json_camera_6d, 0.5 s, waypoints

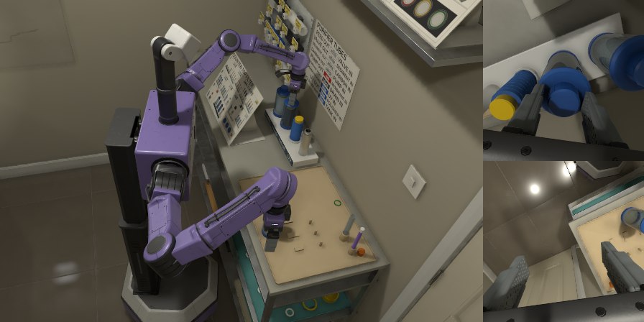R 79 204 1159, -7 70 72, -1 -72 70, 94. L 243 -295 1926, -7 69 72, 25 -68 68, 50. Base. Camera 1366, 7 -69 -72
{"right": {"position": [0.079, 0.204, 1.159], "rotation": [-0.998, -0.045, -0.054, -0.006, -0.717, 0.697], "gripper": 0.094}, "left": {"position": [0.243, -0.295, 1.926], "rotation": [-0.964, -0.232, 0.127, 0.254, -0.683, 0.685], "gripper": 0.050}, "base": [0.000, 0.000, 0.000]}

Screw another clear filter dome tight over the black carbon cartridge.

{"right": {"position": [0.078, 0.204, 1.159], "rotation": [-0.998, -0.045, -0.054, -0.006, -0.718, 0.696], "gripper": 0.094}, "left": {"position": [0.243, -0.296, 1.926], "rotation": [-0.538, 0.577, -0.615, -0.840, -0.430, 0.331], "gripper": 0.050}, "base": [0.000, 0.000, 0.000]}
